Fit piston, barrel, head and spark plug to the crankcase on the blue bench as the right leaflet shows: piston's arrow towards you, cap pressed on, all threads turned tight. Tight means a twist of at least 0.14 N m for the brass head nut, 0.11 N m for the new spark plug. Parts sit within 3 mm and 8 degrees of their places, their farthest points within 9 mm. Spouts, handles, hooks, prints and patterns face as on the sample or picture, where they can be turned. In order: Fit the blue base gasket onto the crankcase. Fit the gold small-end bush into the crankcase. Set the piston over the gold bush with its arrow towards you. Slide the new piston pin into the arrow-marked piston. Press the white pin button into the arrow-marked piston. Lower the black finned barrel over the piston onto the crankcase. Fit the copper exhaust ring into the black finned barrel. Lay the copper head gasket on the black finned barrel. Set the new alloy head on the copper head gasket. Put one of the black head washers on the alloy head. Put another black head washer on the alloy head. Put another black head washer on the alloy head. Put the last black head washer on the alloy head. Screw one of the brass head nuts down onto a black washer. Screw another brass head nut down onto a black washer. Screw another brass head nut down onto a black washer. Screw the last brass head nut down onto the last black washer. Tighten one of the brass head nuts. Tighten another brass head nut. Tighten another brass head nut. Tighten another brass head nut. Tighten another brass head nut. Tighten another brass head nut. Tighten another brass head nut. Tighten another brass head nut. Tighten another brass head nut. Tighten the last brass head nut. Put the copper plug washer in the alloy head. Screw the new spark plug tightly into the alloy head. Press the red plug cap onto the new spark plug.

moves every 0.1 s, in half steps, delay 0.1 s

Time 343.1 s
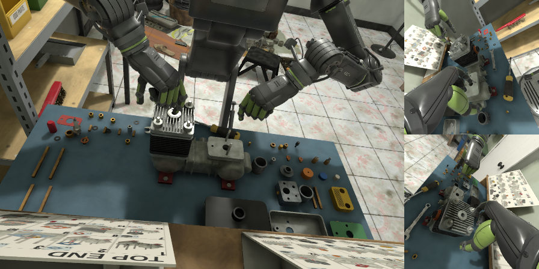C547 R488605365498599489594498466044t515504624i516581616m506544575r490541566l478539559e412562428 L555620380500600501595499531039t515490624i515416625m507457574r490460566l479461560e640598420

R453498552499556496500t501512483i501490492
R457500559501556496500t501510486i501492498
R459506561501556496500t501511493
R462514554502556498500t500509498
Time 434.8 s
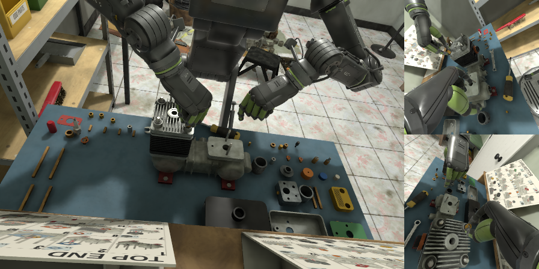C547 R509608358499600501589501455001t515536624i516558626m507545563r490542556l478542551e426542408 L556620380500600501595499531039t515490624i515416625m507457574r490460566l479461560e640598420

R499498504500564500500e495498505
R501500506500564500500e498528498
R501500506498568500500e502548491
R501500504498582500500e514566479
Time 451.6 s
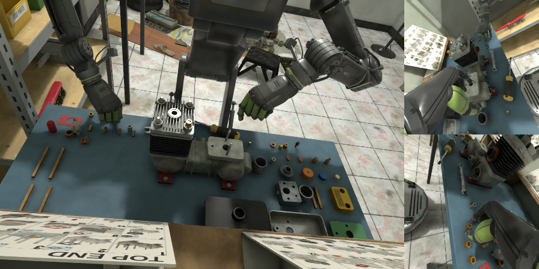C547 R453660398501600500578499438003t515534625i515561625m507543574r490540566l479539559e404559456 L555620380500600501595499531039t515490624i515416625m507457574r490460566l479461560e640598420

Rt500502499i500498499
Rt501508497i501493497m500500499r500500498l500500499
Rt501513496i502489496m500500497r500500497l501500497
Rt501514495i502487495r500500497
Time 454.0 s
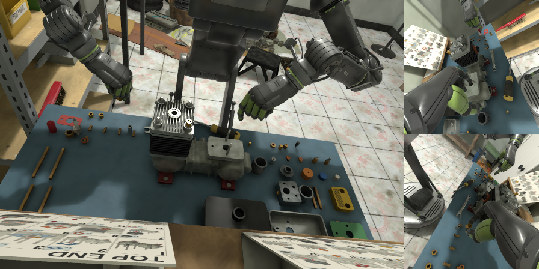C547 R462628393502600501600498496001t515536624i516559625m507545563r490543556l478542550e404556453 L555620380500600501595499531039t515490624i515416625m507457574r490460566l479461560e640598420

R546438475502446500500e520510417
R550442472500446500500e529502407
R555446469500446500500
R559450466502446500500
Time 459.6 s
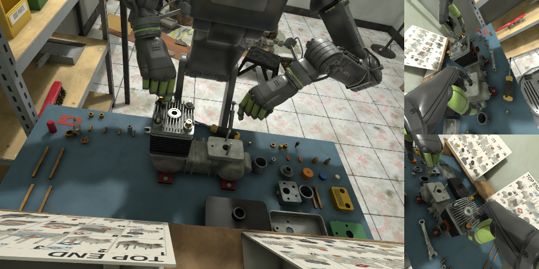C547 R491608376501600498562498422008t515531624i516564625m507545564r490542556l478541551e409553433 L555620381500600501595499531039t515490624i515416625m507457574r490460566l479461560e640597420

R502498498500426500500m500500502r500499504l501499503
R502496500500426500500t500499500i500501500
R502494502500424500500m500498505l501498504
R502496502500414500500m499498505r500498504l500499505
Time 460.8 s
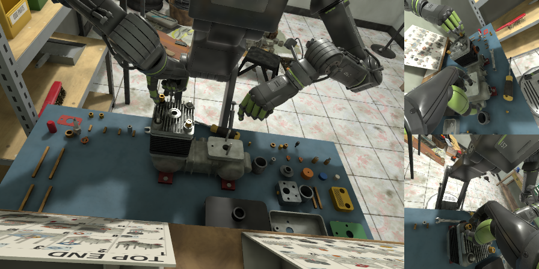C547 R492607376501600501538499593009t515530624i516565625m507543573r490540566l479539560e434555401 L556620380500600501595499531039t515490624i515416625m507457574r490460566l479461560e640598420

hold
hold
R498500502500500502500
hold
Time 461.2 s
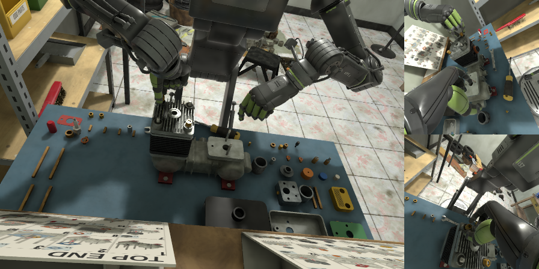C547 R491607376501600500521500598010t515530624i516565625m506544574r490540566l479539560e436555400 L555620380500600501595499531039t515490624i515416625m507457574r490460566l479461560e640597420

R502498502
hold
hold
Rt500504500i500496500
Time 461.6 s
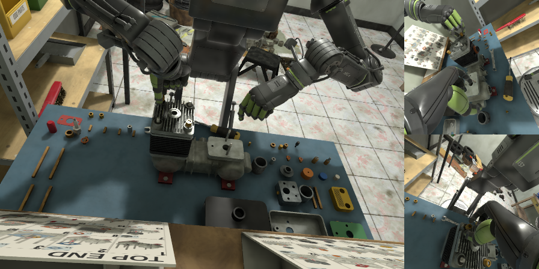C547 R492607375500600501521500598010t515530624i516565625m506544574r490540566l479539560e436555399 L556620380500600501595499531039t515490624i515416625m507457574r490460566l479461560e640597420

hold
Ri500495500
Rt500503500i500495500
Ri500495500
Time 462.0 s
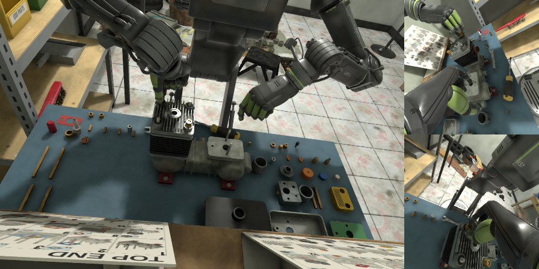C547 R492607376500600500521500598003t515533624i516560626m506544574r490540566l479539560e436555399 L555620380500600501595499531039t515490624i515416625m507457574r490460566l479461560e640597420

Rt500503501i500499500
Rt500504499i501493498l500500499
R500500502500506500500t501511496i502487495m500500497r500500497l500500497
R500500502498544500500t501516494i503482493
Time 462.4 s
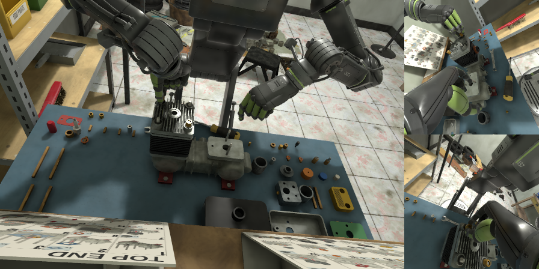C547 R492607376500600500521500598002t515535625i516559626m506544574r490540566l479539559e436555399 L556620380500600501595499531039t515490624i515416625m507457574r490460566l479461560e640597420

R500498502498582498500m500500497r500500497l501500497e449502543
R498498502500600498500t501516494m500500497r500500497l501501497
R498498502500604500500m500500497e437496565
R498498500500604500500t503516494m500500497r500500497l500500498
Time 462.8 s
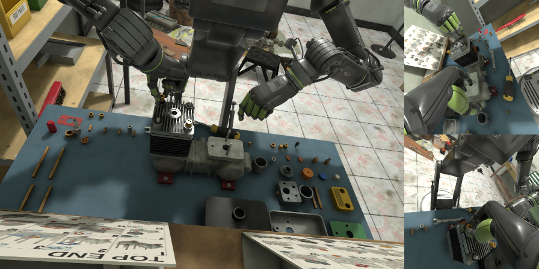C547 R492607376500600500573500568001t514535624i516557625m507544570r491540561l479540555e426556407 L555620380500600501595499531039t515490624i515416625m507457574r490460566l479461560e640598420

R498498500500602498500m500500497r500500497l500500498
R498498502500602498500
R498498502498598500500m500500497r499501498l500501498e462484565
R498498502498590500500
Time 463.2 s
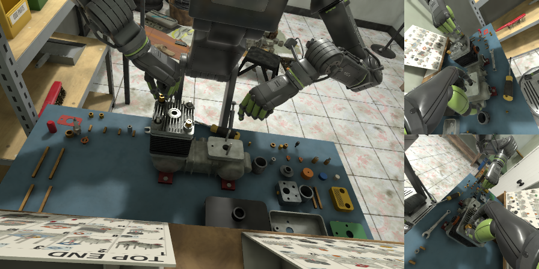C547 R492607376500600500599500488000t515535624i516558625m507544566r490540558l479540553e412553426 L555620380500600501595499531039t515490624i515416625m507457574r490460566l479461560e640598420

R498498502500582500500m500500497r500501499
R501498504500576500500
R501500504500574502500m500501498r500501499l500501499
R499500504500574502500e500514500 Le500500500
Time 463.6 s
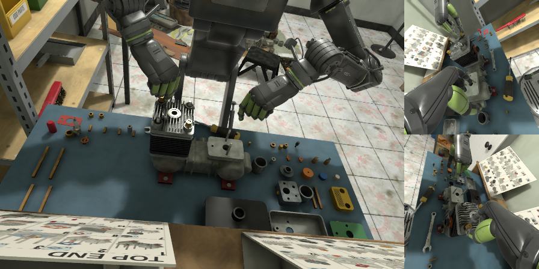C547 R492607376500600500580500440001t515535624i516558625m507544563r490541557l479541552e410552432 L555620380500600501595499531039t515490624i515416625m507457574r490460566l479461560e640598420

R499500504500578502500
R501498504498584502500r499501499
R501498504498590502500
R501500504500598502500
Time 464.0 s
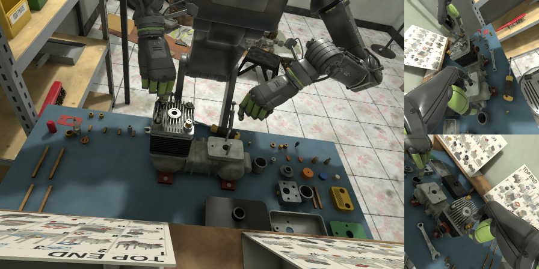C547 R491607376501600500522500403001t515536624i516558626m507545562r490542556l478542551e413556426 L555620380500600501595499531039t515490624i515416625m507457574r490460566l479461560e640598420

R501498504500592502500
R501498504498556502500
hold
hold
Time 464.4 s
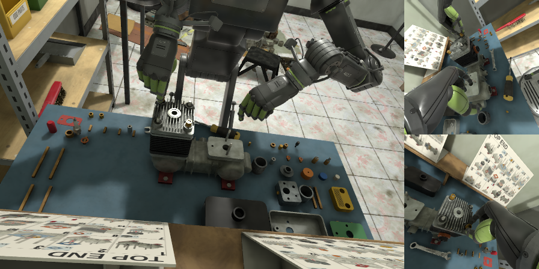C547 R491607375501600499479499402001t515536624i516558625m507545562r490542556l478542551e420558415 L556620380500600501595499531039t515490624i515416625m507457574r490460566l479461560e640598420

R498498502500500502500
Rt502511497i502487496
Rt500503499i500496499
R501498504500490502500t500499500i500501500
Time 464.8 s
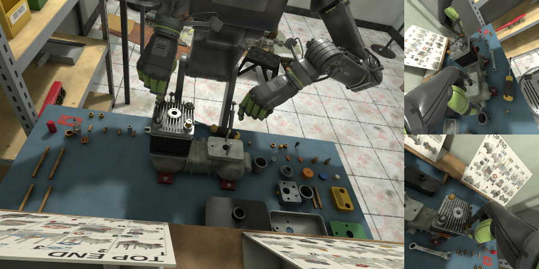C547 R491607375500600499479499402002t515535624i516558626m507545562r490542556l478542551e420559414 L556620380500600501595499531039t515490624i515416625m507457574r490460566l479461560e640598420

R500498502502452502500t500497500i500503500
R500500502502416500500t500496500i500504500e450480575
R498498502500402498500
R498496502498402498500t500499500e466466564
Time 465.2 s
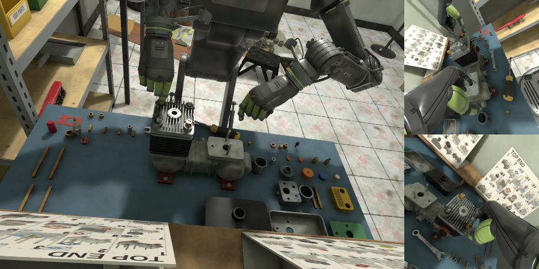C547 R491608376499600501530501405008t515531624i516563626m507545562r490542556l478542551e412555427 L555620381500600501595499531039t515490624i515416625m507457574r490460566l479461560e640598420

R500496500498410498500e481464536
R502496498500420498500i500500499
R502498500500426498500m500500501r500500501l500500501
R502496500498426498500t500499500m500499505r500500503l500498504
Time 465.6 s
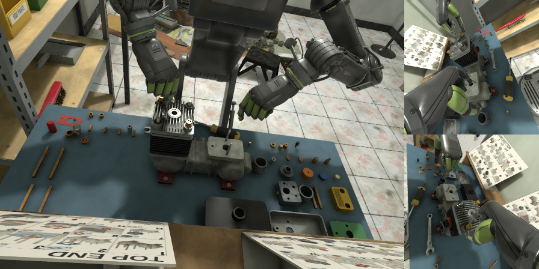C547 R491608376500600501581501441008t515531624i516564625m507545563r490542556l478542551e410551432 L555620380500600501595499531039t515490624i515416625m507457574r490460566l479461560e640597420

R502496502498424498500m500499504r500499504l500499503
R500498502500420500500t500498500m500499507r500498506l501498505
R502498502500410500500r500500504l500500503
R504498501500402500500m499501504r500500503l500500503e536504434
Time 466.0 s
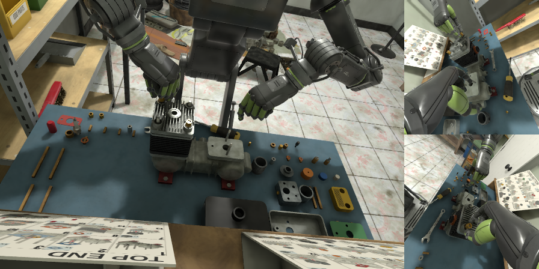C547 R491607376500600500600500498009t515529624i516564625m507543570r490541562l478540557e413552424 L555620381500600501595499531039t515490624i515416625m507457574r490460566l479461560e640597420

R503498504498398500500m499500502r500500502
R503496504498396500500m500500502r500500502
R503496504500394500500m500500502r500500502l501500501e563502424
R503498504500394500500m500500502
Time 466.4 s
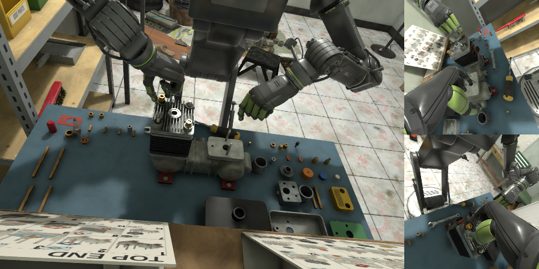C547 R491607376501600500572499569010t515529624i516564625m506544573r490541565l478540558e425553409 L555620380500600501595499531039t515490624i515416625m507457574r490460566l479461560e640598420

R502498502500394502500r500499501
R500500502498408502500m500500501l500499501e559498450
R500498502498448502500
hold
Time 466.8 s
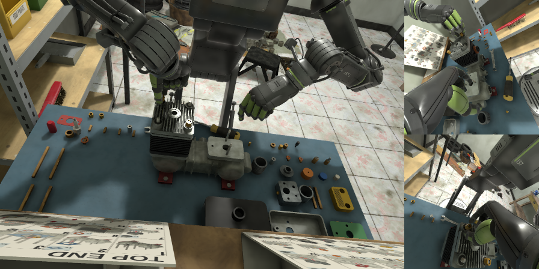C547 R492607375501600500520500598010t515529624i516564625m506544574r490540566l478539559e435553400 L556620380500600501595500531039t515490624i515416625m507457574r490460566l479461560e640597420

R499500504500498500500l501500500
hold
hold
Rt500503500i500496500
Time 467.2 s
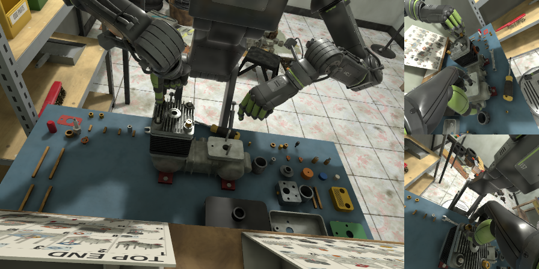C547 R492607376501600500517500599010t515529624i516564625m506544574r490540566l479539559e436553399 L555620380500600501595499531039t515490624i515416625m507457574r490460566l479461560e640597420

hold
Rt500503500i500496500
Rt500503500i500496500
Ri501496500
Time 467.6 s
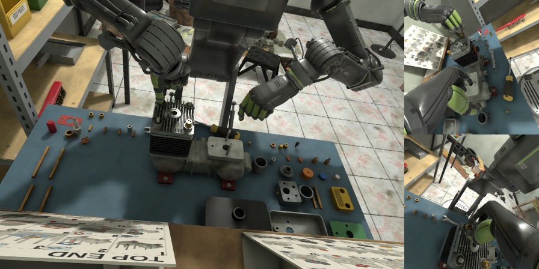C547 R492607376501600500517500599004t515533624i516560625m506544574r490540566l479539559e436553399 L556620380500600501595499531039t515490624i515416625m507457574r490460566l479461560e640597420

Rt500503500i500499500
Rt500502500i500497499
R500498502500508500500t500508498i501490497m500500498r500500498l500500498
R500500502500544500500t501514495i503484494m500500497r500500497
R500500502500584500500t502515494i503484493m500500497l501500497e451500540
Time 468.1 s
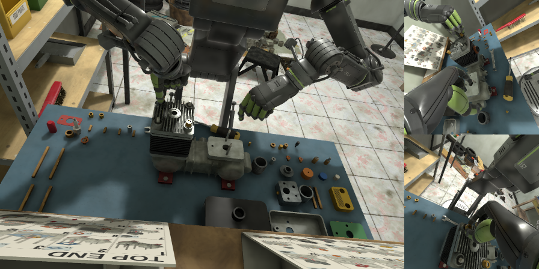C547 R492607376500600500524500597002t515534624i516558625m506544573r490540565l479539558e434554401 L556620380500600501595500531039t515490624i515416625m507457574r490460566l479461560e640597420

R498498500500602500500t502516495i503483494m500500497r500500497
R498498500500604500500t502516495m500500497r500500497l501501498
R498498500500604500500m500500497l500500498e440496569
R498498502498604500500i502483493m500500497r500500497l500500498
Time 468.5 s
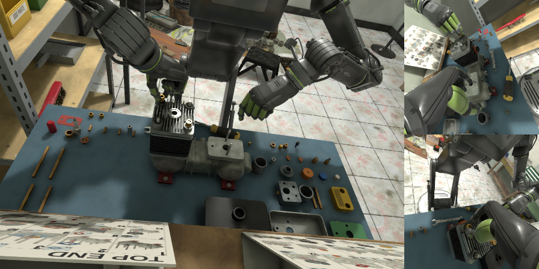C547 R492607376500600500584500555001t514535624i517557626m506544569r490540561l479540555e420553414 L555620380500600501595499531039t515490624i515416625m507457574r490460566l479461560e640597420

R498500502498604500500
R498500502498600498500t504515495m500500497r500501497l500501498
R498498502500588498500e470488555
R498498502500578498500m500500497r500501498l500501498
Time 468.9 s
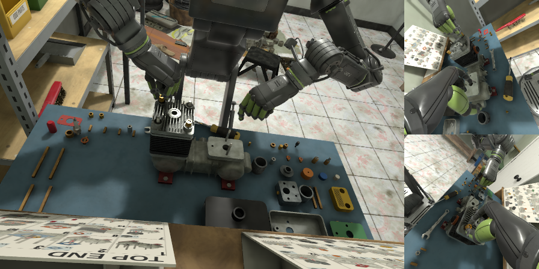C547 R492607376500600500598500482001t515535624i516557625m506544566r490540558l478540553e411551428 L556620380500600501595500531039t515490624i515416625m507457574r490460566l479461560e640597420

R498500502500574500500
R499500504500574502500
R499500506500574502500m500501499r500502499l500501499e496512503
R499500506500576502500e504528491 Le500506498
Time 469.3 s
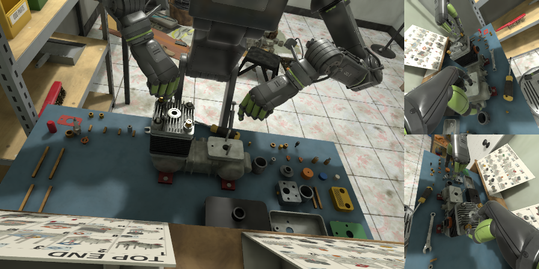C547 R492607375500600501573500432001t515535624i516557625m507544563r490541557l478541551e409551432 L555620380500600501595499531039t515490624i515416625m507457574r490460566l479461560e640598420

R499500504500584502500
R501500504498590502500
R501500504498596502500
R501500504498598502500
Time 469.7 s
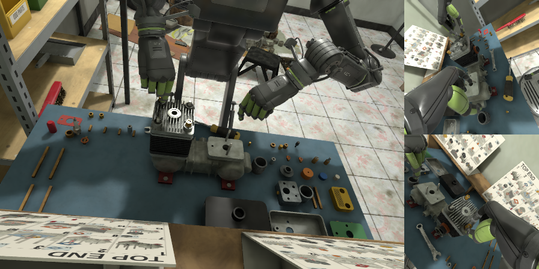C547 R491608375500600500526500403001t515536624i516558626m507545563r490543556l478542551e412555426 L555620380500600501595499531039t515490624i515416625m507457574r490460566l479461560e640598420

R501498504498566502500
hold
R501500504500504502500
hold
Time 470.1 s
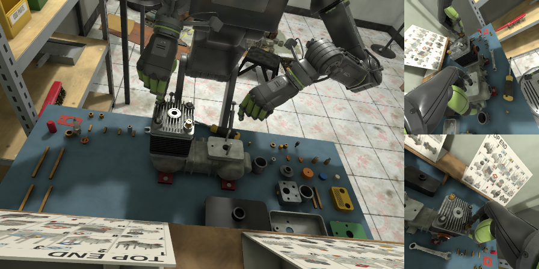C547 R491607375500600499479499402001t516535624i516558625m507545563r490543556l478542551e420558414 L555620380500600501595499531039t515490624i515416625m507457574r490460566l479461560e640598420

Rt502512496i503486495
Rt500505499i501495499
R500498502500496500500t500499500i500501500
R500500502500460500500t500497500i499503500
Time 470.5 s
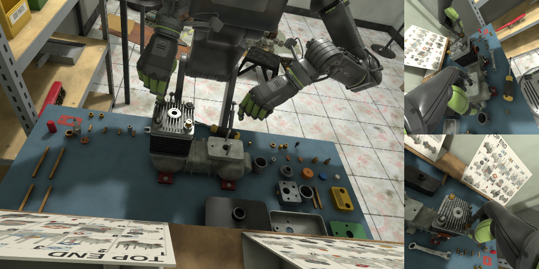C547 R491607376500600499479499402002t516535624i516559626m507545563r490543556l478542551e420558414 L555620380500600501595499531039t515490624i515416625m507457574r490460566l479461560e640598420

R500500502502420500500t500495500i499504500
R498498502500408500500
R498496502498410500500t500498500e466480564
R500496500498414500500
